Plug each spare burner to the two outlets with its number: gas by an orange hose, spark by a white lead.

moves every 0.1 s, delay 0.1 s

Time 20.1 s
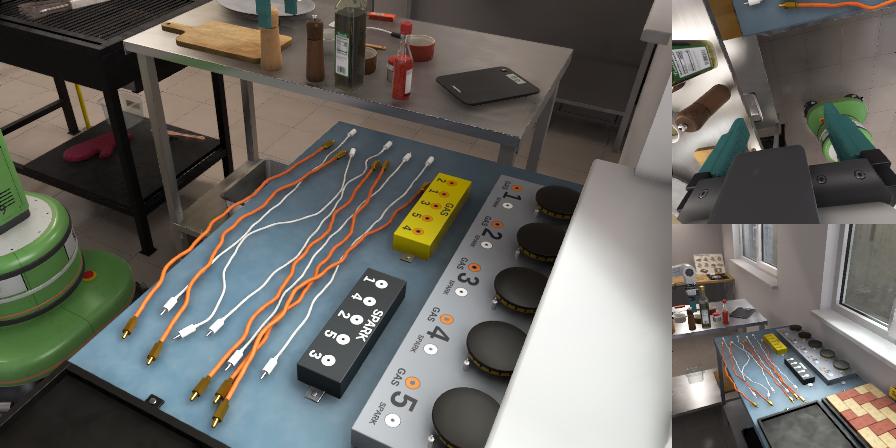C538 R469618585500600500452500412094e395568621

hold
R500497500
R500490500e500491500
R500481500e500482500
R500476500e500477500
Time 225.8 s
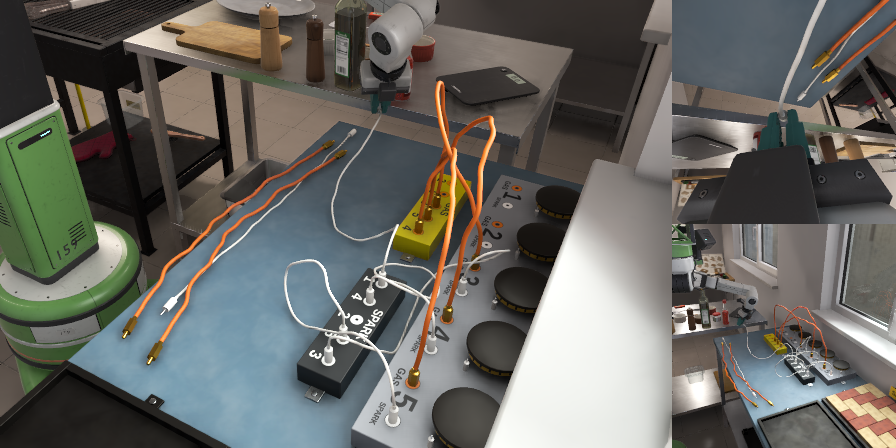C538 R524650543495587549401500489011e473569569

R530487472484489496500
R531491471484489496500e509505487
R532493471484489495500e510505486
R531496471485489494500e508508486
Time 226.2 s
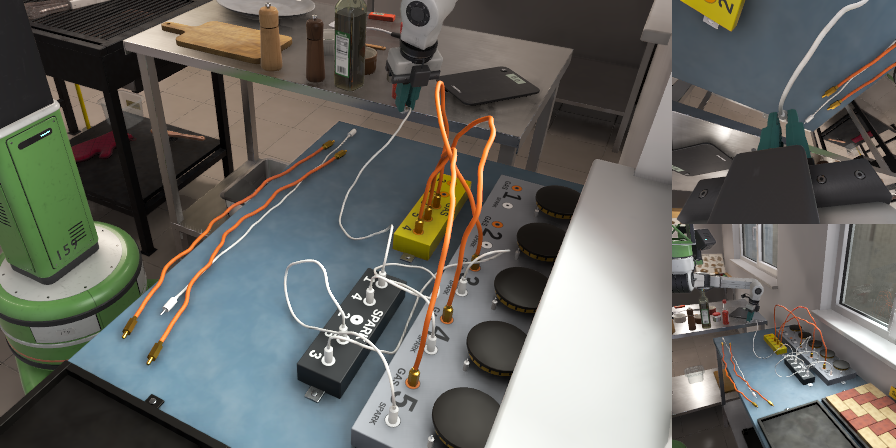C538 R538644530493597523404500471011e477571564

R531498471485489493500e508510485
R532499470485489493500e507511484
R532500471485489492500e506512485
R531501470486489492500e505511485
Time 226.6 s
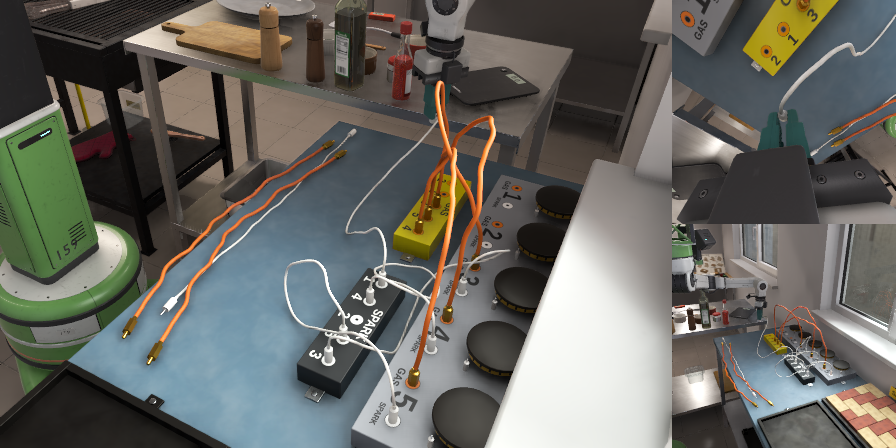C538 R550642519498600504409500458011e480574557

R531502471486489491500e506511485
R532504471487489491500
R532506471487489490500
R531510471487489489500
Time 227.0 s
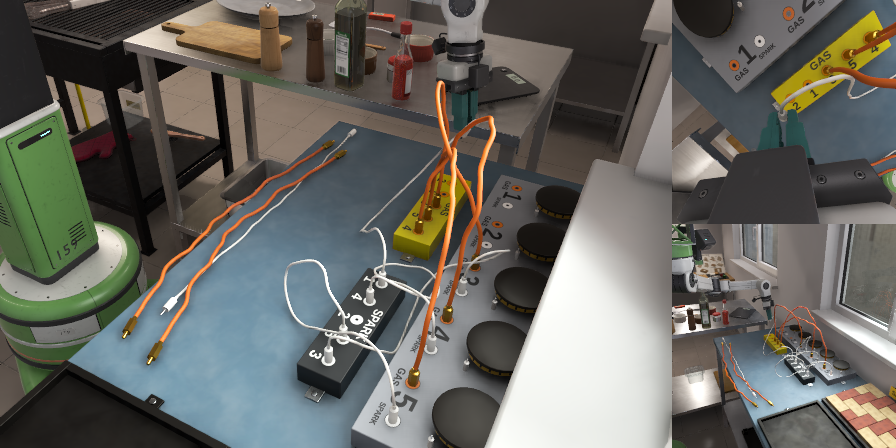C538 R565643506512598482418499443011e483579550

R530514472487489488500
R528519474488489488500
R525524477489489488500
R519530482490489488500
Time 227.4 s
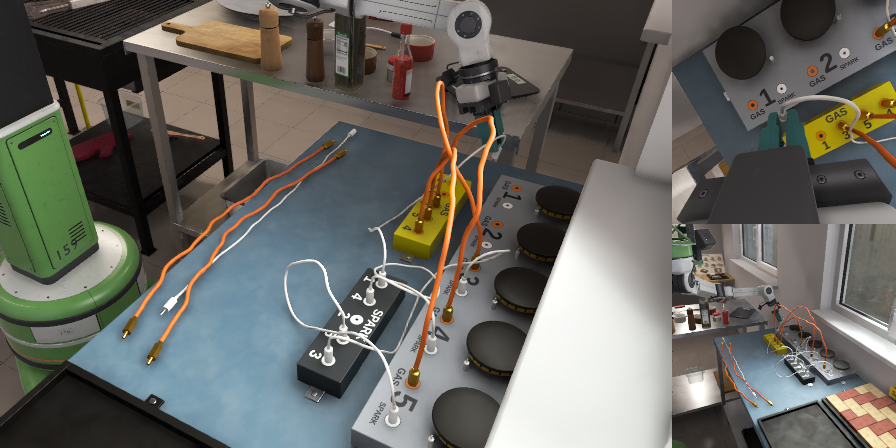C538 R577649494530590468428499431011e483587543

R514534487491490488500e489527488
R508531492494493492500
R503523497497497496500
R501512499
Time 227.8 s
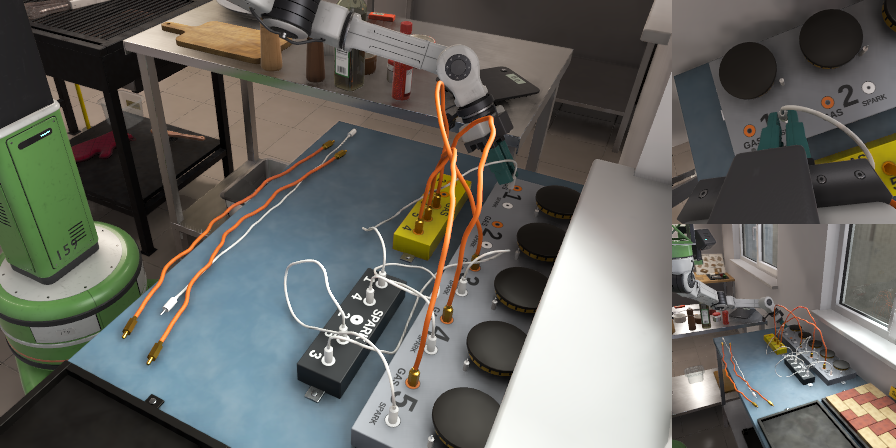C538 R584662488547580462438500422011e480597537

R500505500
hold
hold
R499501500
R498503499
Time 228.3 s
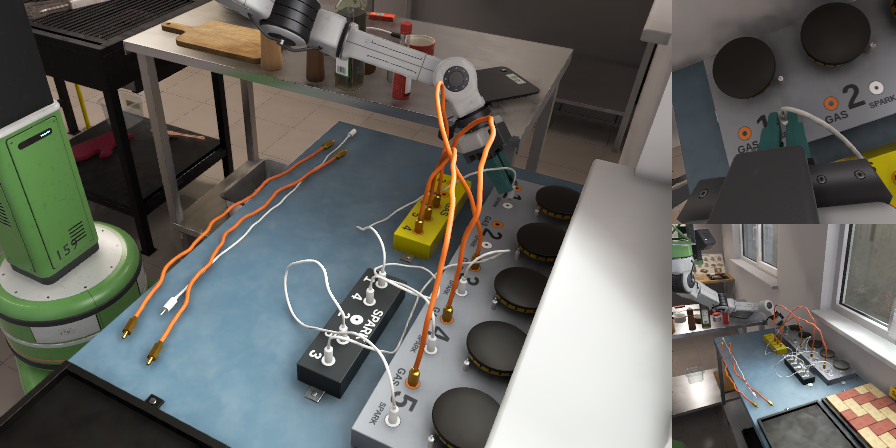C538 R584665488548579462438500421011e479599535

R498505499
R499506499
R499506500
R499506500500500499500
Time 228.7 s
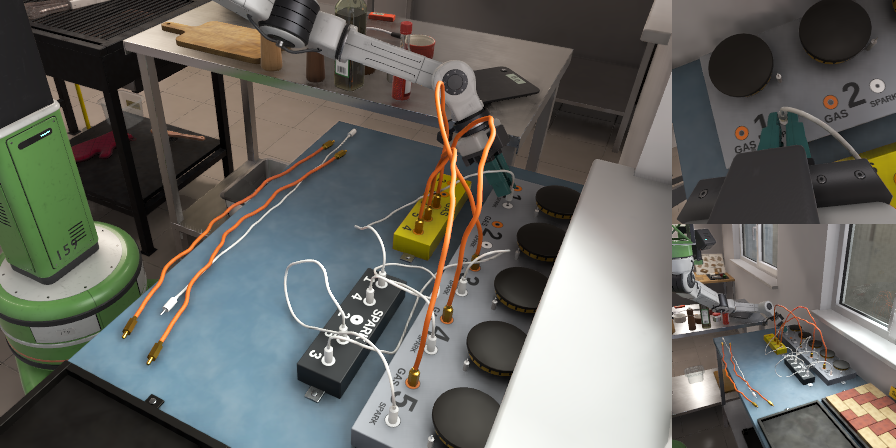C538 R584667488548579462438500421011e479599534

R499505500
hold
hold
R499504500
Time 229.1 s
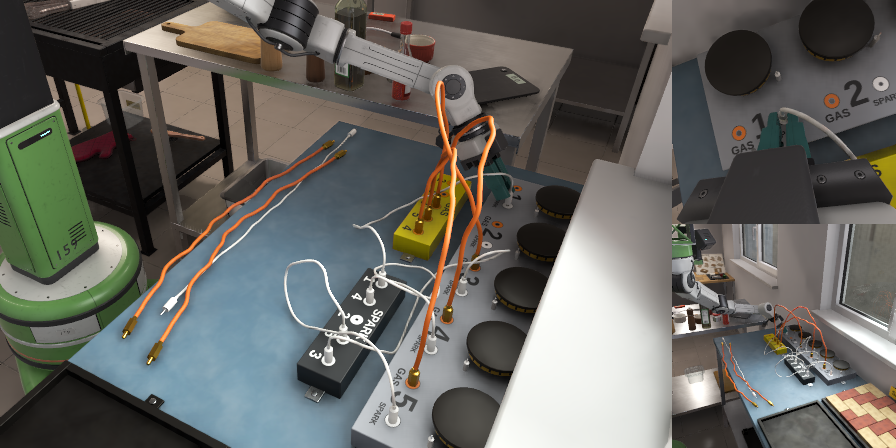C538 R584669488549578462438500421011e479601533

R498508500
R497510500501500499500
R497512500
R497515500
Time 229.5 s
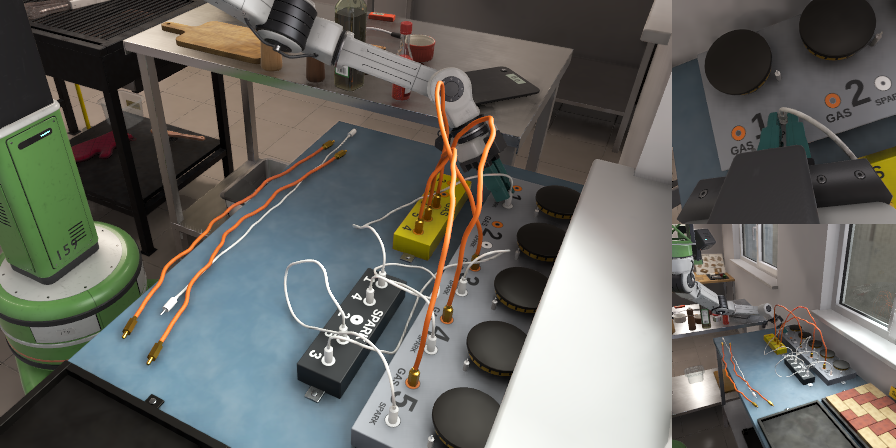C538 R584670488551577462439502421011e478601533

R496515499
R496514499
hold
hold
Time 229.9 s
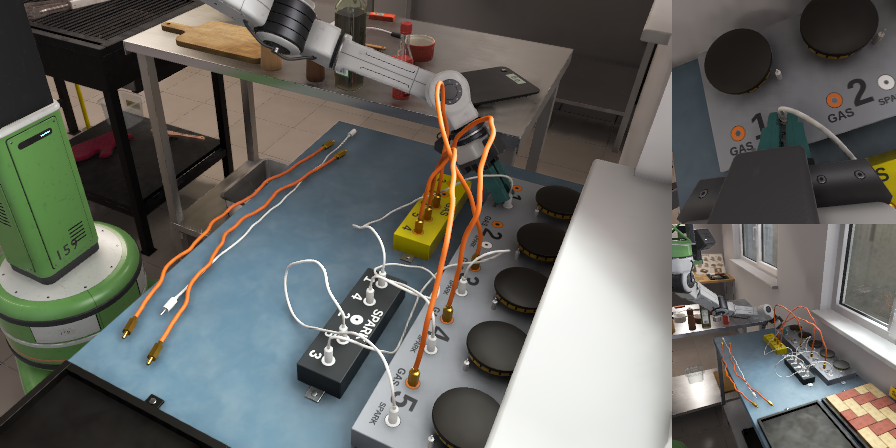C538 R584670488552576461439502421011e477602533

R497506500
R499500500501501505500
R499498500
R499498500
hold
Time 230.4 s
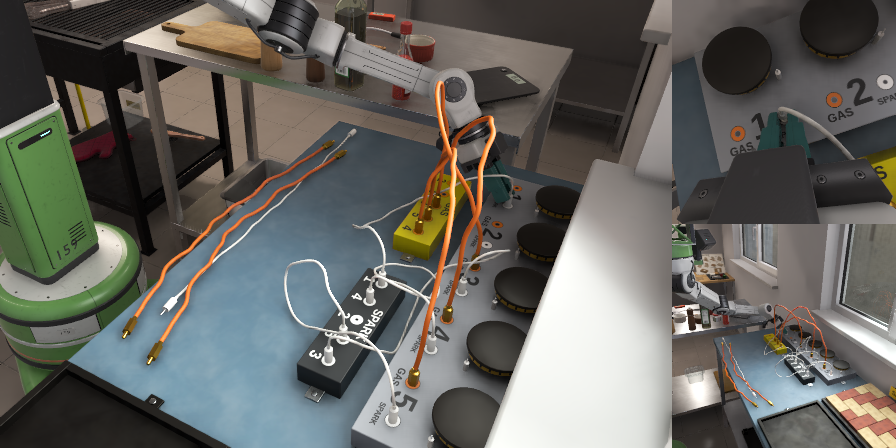C538 R584670488549578462438500421011e479601532

hold
R498498500500500501511
hold
hold
hold
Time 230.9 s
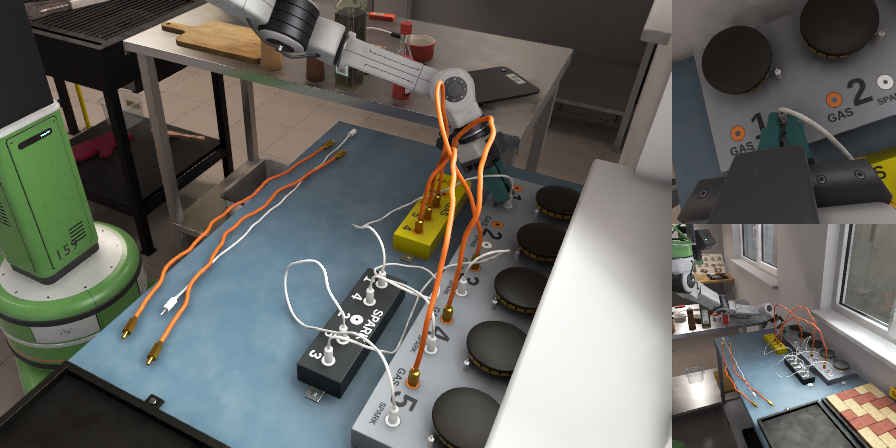C538 R584670488549579462438500421011e479601532

hold
R500498501500500500500
hold
hold
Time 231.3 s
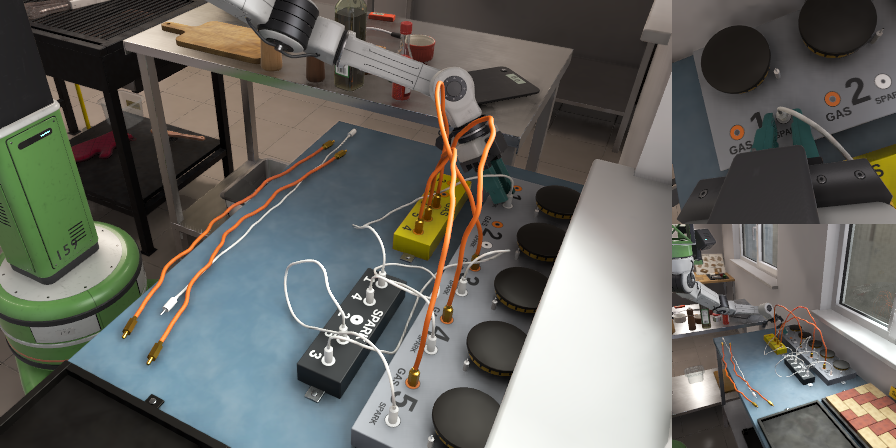C538 R583670488548579462438500421022e479601532

hold
hold
R495489504
R490477508
R486467513503503500500e492490536
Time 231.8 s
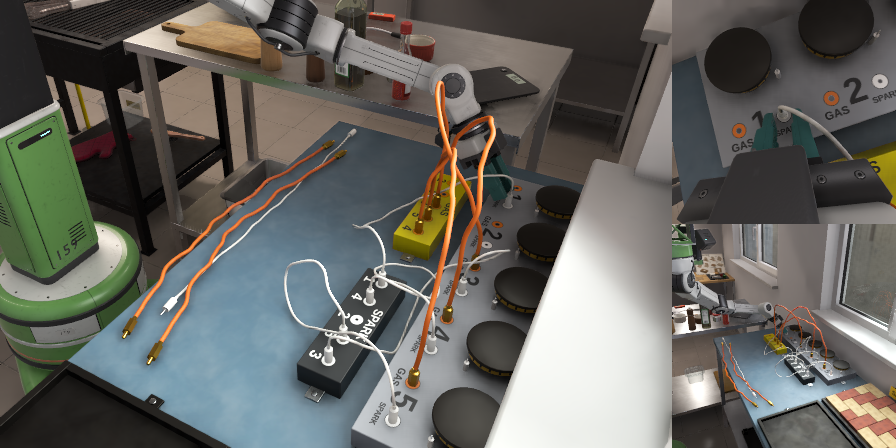C538 R583669488548579462438500421022e478601534

R483463515507506501500
R482463518512509501500
R482465520515510502503
R481469522516511502500
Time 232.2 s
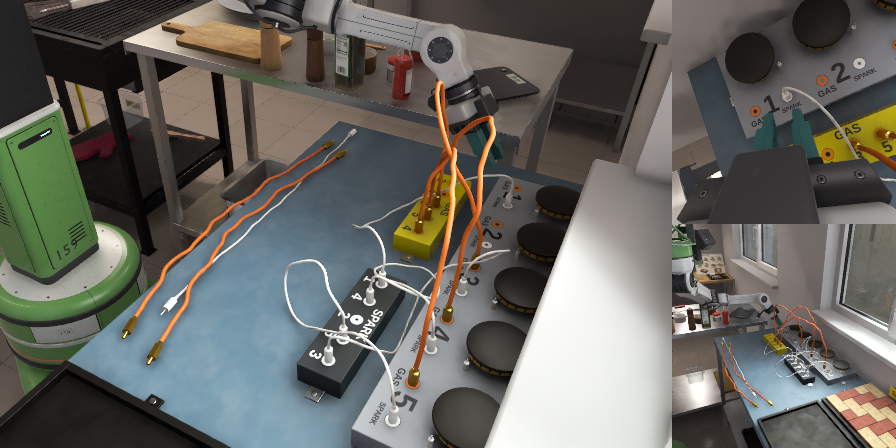C538 R576652495545583468432509428022e475595549

R480472526516512502500
R479478530516513502500e497475524
R479483533516512503503e496475523
R479490535516512503500e492480522
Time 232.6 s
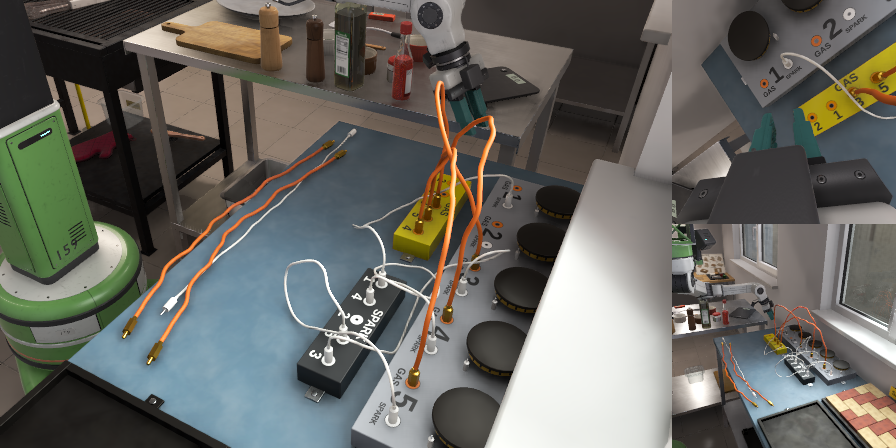C538 R567642507539590481421522444025e474585559

R477496535516512502500e490484521
R472499531516512502500
R467500527516512502500
R463500520516512502500
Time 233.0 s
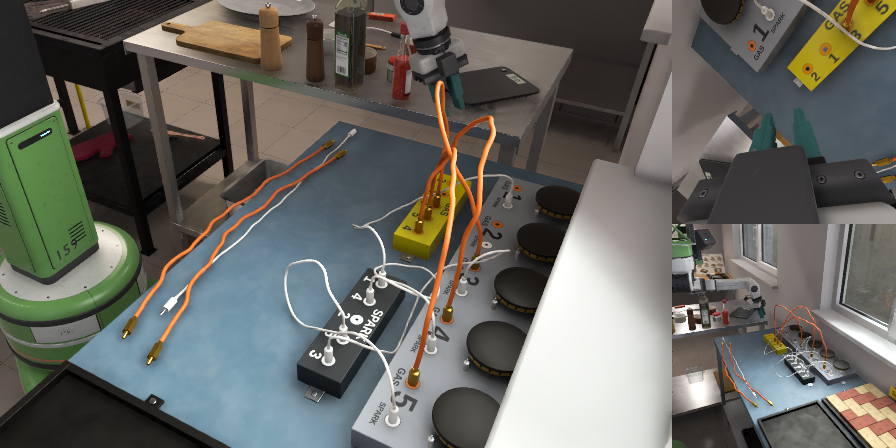C538 R557640520534594496412531464025e470578569

R461500515516511502500
R459500510516511502500e490481516
R458500507516512502500e493480513
R457499503517512502500
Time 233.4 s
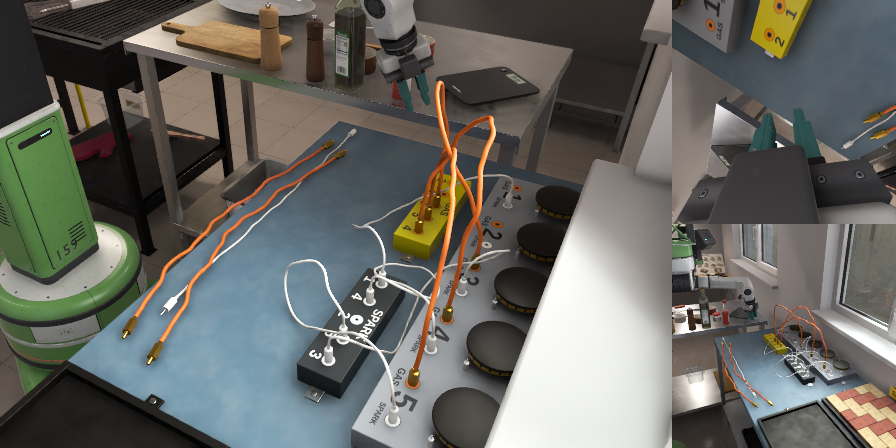C538 R541640526533594512407535487025e464572576

R457499500516511502500
R457500498516511502500
R457501498516511502500
R457502497516512502500
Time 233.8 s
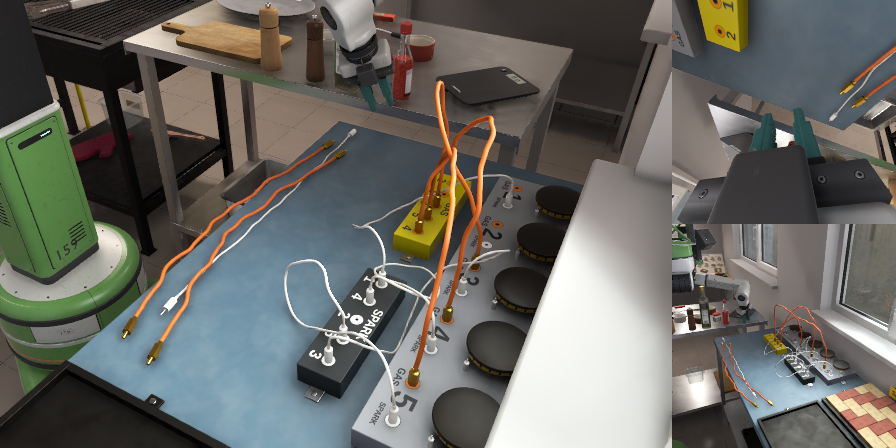C538 R523640526535590528406533511025e462566580

R457503498516512502500
R458507500516511502500
R460512501516511502500
R464520503516511502500
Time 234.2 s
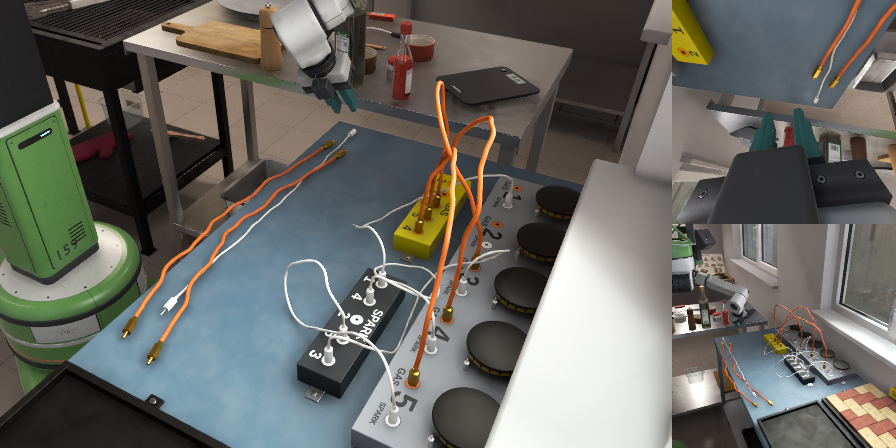C538 R507642526538583540409527530025e465563578

R469526506516511502500
R477532509516511502500
R485536510516512502500
R494538511516511501500
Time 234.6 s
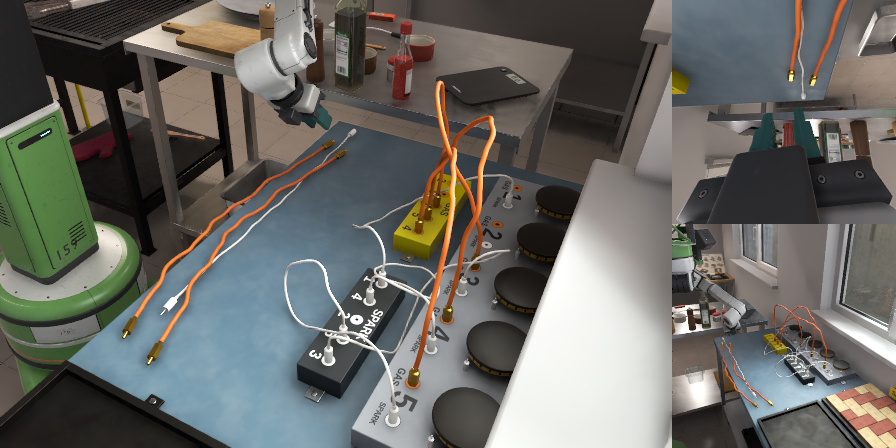C538 R493654529545572553416514552025e471568571

R500537512515510501500
R503530510511508501500
R504522507507506501500
R503511504
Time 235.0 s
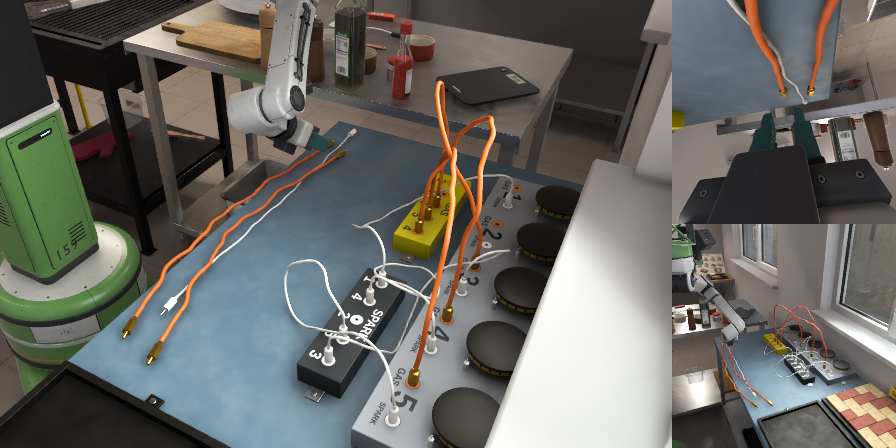C538 R493667533551563559423502564025e476577562

hold
hold
hold
hold
R511508511500498500500
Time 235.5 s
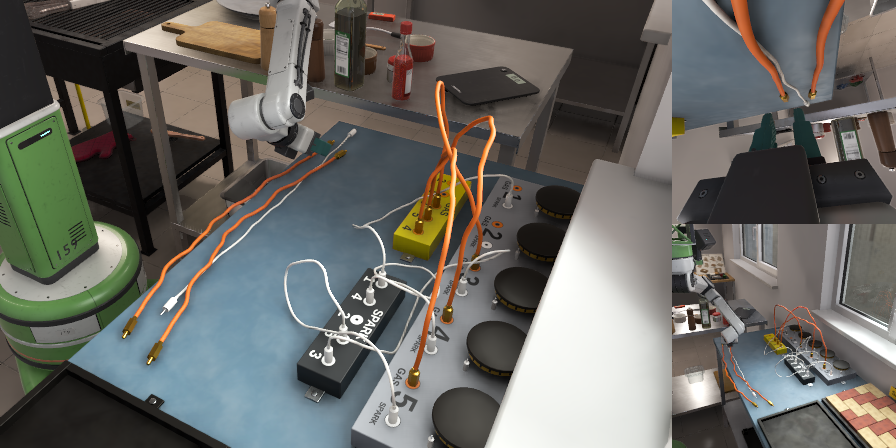C538 R494670534552562559425500566025e476578561

R522516521500497500500
R524518525
R519516521e491503509
R512514515500500500500e488509509
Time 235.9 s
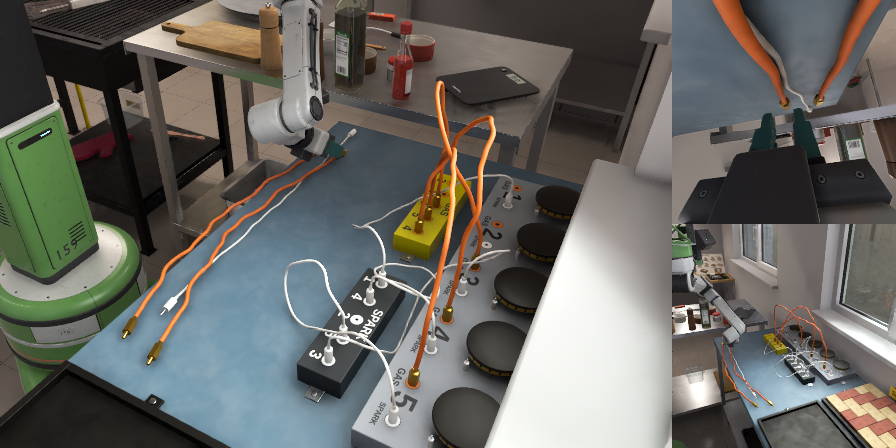C538 R502676542550561561423500564025e475578563

R507512509e489510507
R503508504e494507503
R501505501e497504501
hold
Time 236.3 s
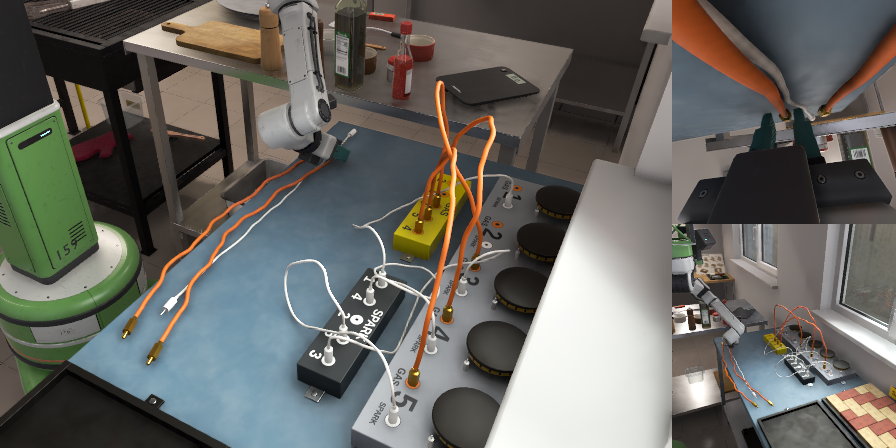C538 R504680545550561561423500564025e471581565

hold
hold
R500502500500500501476
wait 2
R500502500500500500500
hold
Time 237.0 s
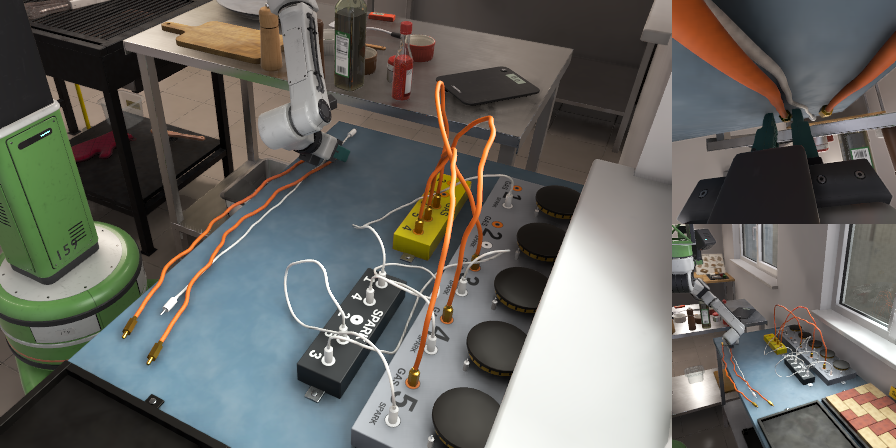C538 R505680545550561561423500564021e471582565

hold
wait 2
R500499501
R500494501
R501484500497498501500
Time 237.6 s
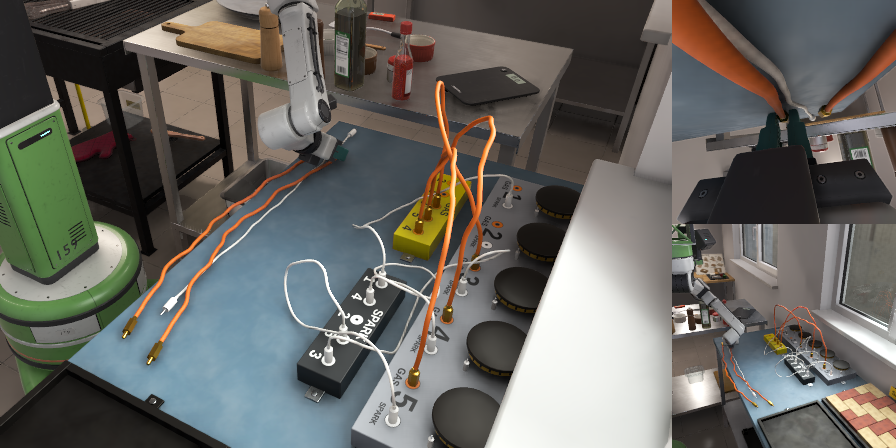C538 R505680545550561561423500564013e471582565

R501475498493497502500
R504468496488495503500
R507465494484493504500
R511466490482492504500
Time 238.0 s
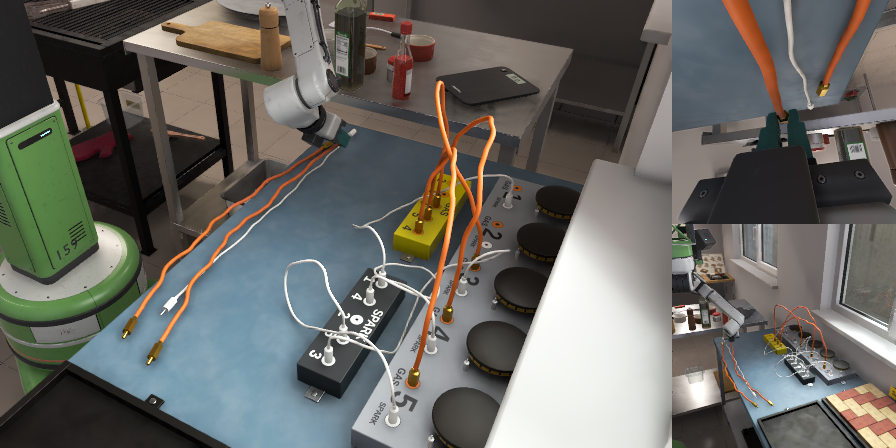C538 R506669544545570556419505559013e469573571

R515469486482492504500
R519473482482492505500e483493516
R522476480482492505500e483504513
R524481479482492504500
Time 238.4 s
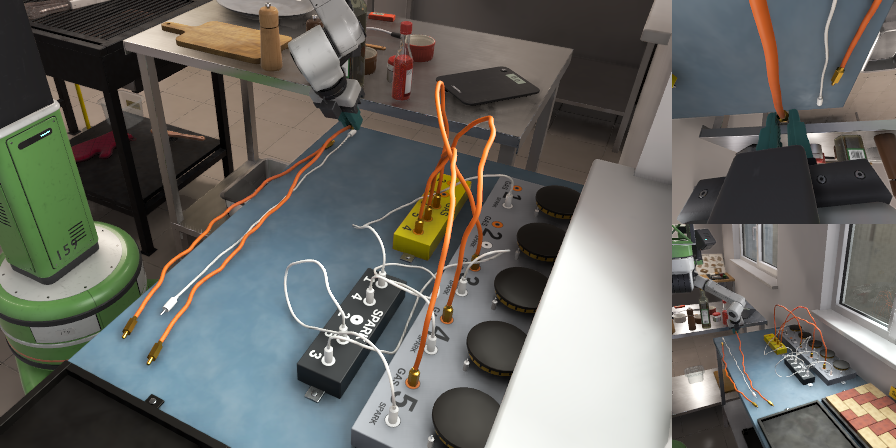C538 R512657538534585540412513546013e464564579

R526485477482492504500
R527489476482492504500
R527492475481492504500
R527495475481492504500
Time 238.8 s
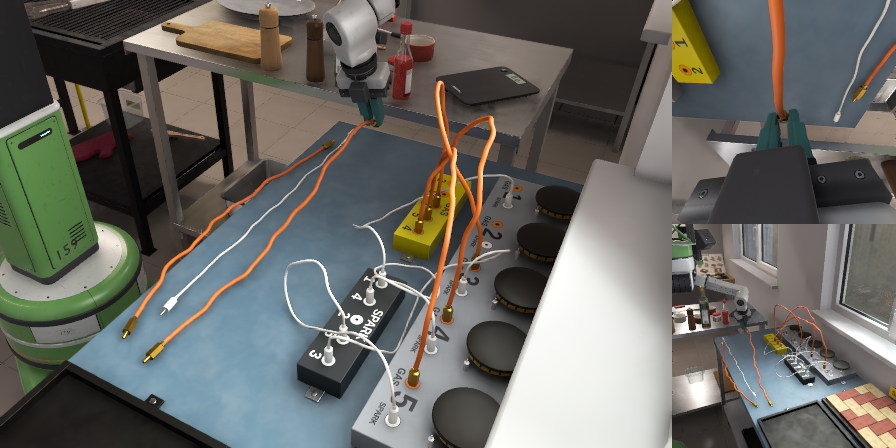C538 R523651529524595520407517532013e462566580

R527497475482492504500
R528499474482492504500
R528500474482492504500
R527500475482492504500
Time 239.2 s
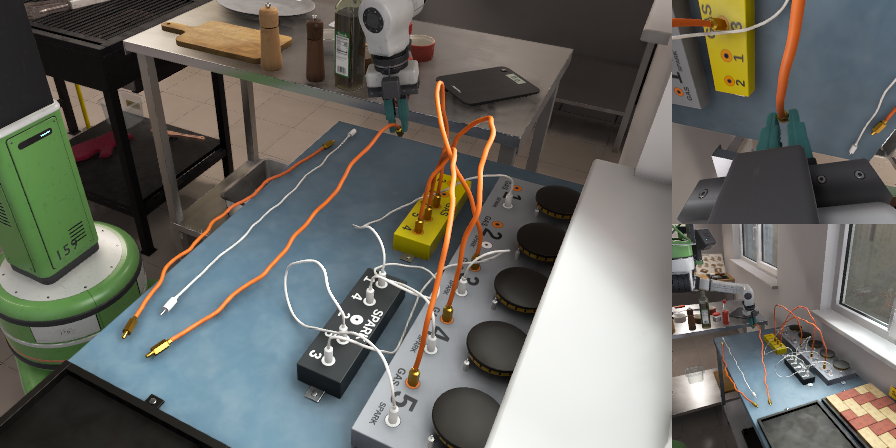C538 R535650518517598497403518516013e465573575

R527500475482492504500e510518482
R528500474482492504500e511517480
R528502474482491504500e511518478
R527505475482491504500
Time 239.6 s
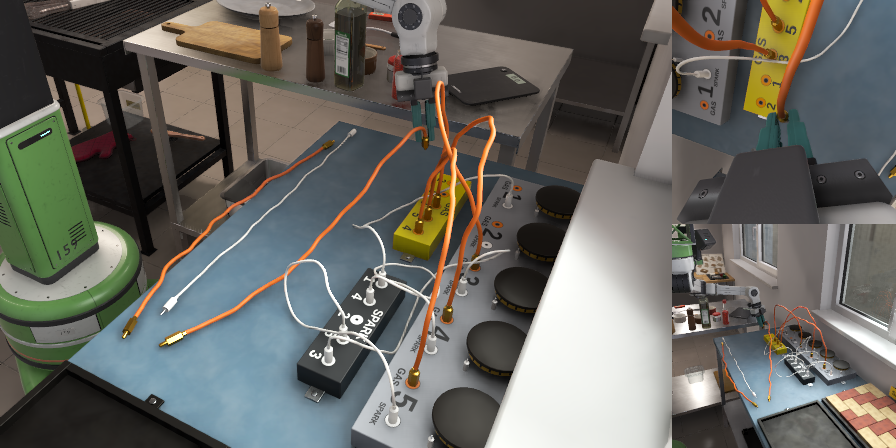C538 R547650507513595473401513500013e469581567

R527507476482492504500
R526511476482492504500
R523517478483492503500
R516523484486493503500
